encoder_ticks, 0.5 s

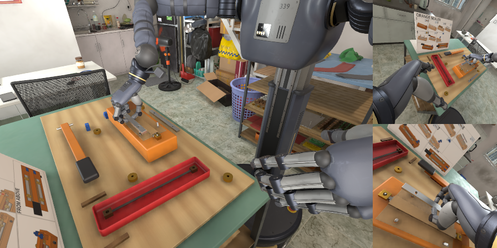R joints 93 47 -118 108 43 -53 83, 564 -199 90, 0 0 -100, 100 1 0, 4, tips 18 33 106, 18 60 108, 7 45 63, -10 42 56, -22 41 51. L joints 34 50 -7 86 101 -89 20, 517 297 255, -36 -74 -57, -93 31 18, 96, tips 15 12 123, 21 -106 124, 4 -106 125, -13 -107 122, -28 -104 102. Torso joints 734. Base. Camera 766 371 441, -51 -67 -54, -78 63 -3
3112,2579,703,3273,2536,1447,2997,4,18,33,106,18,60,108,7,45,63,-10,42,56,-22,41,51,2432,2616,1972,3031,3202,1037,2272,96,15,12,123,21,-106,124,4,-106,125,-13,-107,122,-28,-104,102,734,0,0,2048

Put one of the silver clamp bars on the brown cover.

3101,2574,705,3269,2526,1444,3009,0,18,35,104,19,55,105,7,44,63,-11,42,57,-21,41,51,2432,2617,1972,3032,3202,1037,2272,96,15,12,123,21,-106,124,4,-106,125,-13,-107,122,-28,-104,102,734,0,0,2048
